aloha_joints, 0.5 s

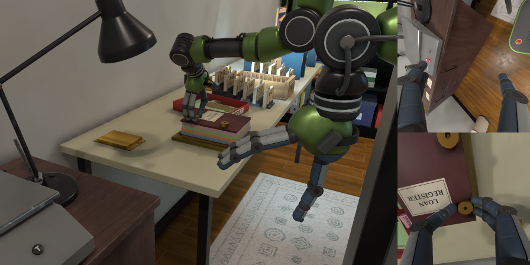R joints 23 0 82 -39 -88 -81, 386 -408 891, -1 0 -100, 48 88 0, 28, tips 0 -22 144, 12 22 146, -12 23 147. L joints -14 -49 136 1 -91 14, 233 219 1014, 59 -1 -81, -81 0 -59, 126, tips 0 75 145, 12 -74 147, -12 -74 147. Torso joints 826. Base. Camera 306 674 1286, 6 -92 -39, -100 -8 3
[-0.245, -0.859, 2.373, 0.010, -1.581, 0.241, 1.00, 0.000, 0.075, 0.145, 0.012, -0.074, 0.147, -0.012, -0.074, 0.147, 0.400, 0.000, 1.425, -0.678, -1.534, -1.412, 0.22, 0.000, -0.022, 0.144, 0.012, 0.022, 0.146, -0.012, 0.023, 0.147, 0.826, 0.000, 0.000, 0.000]

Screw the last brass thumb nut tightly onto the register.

[-0.250, -0.859, 2.373, 0.010, -1.581, 0.245, 1.00, 0.000, 0.075, 0.145, 0.012, -0.074, 0.147, -0.012, -0.074, 0.147, 0.498, -0.168, 1.598, -0.397, -0.850, -2.475, 0.16, 0.000, -0.018, 0.145, 0.012, 0.018, 0.146, -0.012, 0.018, 0.147, 0.826, 0.000, 0.000, 0.000]
